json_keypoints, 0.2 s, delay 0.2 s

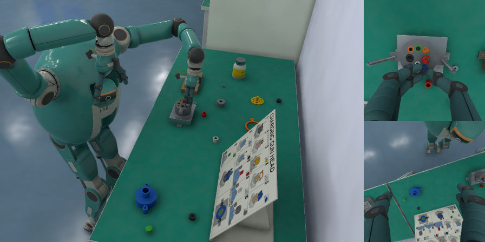R 322 -187 395, 0 0 -100, 0 100 0, 126, tips 0 -75 146, 12 74 147, -12 74 147. L 413 269 97, -5 -10 -99, -27 96 -8, 7, tips 0 13 146, 12 -12 147, -12 -10 146. Base. Camera 968 -936 1067, -34 69 -64, 89 46 3
{"right": {"points": [321.6, -186.9, 515.0, 322.2, -260.0, 395.0, 322.1, -113.9, 395.0], "thumb": [0.0, -74.9, 145.6], "index": [11.5, 73.6, 146.7], "middle": [-11.5, 73.6, 146.7]}, "left": {"points": [418.7, 281.6, 215.8, 409.0, 282.4, 95.5, 416.2, 256.5, 97.8], "thumb": [0.0, 12.9, 145.6], "index": [11.5, -12.1, 147.1], "middle": [-11.5, -10.2, 145.9]}, "base": [0.0, 0.0, 0.000]}

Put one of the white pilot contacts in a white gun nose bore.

{"right": {"points": [321.4, -187.1, 515.1, 322.0, -260.2, 395.2, 321.9, -114.1, 395.1]}, "left": {"points": [418.7, 281.6, 233.9, 408.9, 282.9, 113.5, 416.3, 256.0, 115.8], "thumb": [0.0, 12.3, 145.6], "index": [11.5, -12.6, 147.0], "middle": [-11.5, -11.8, 146.6]}}
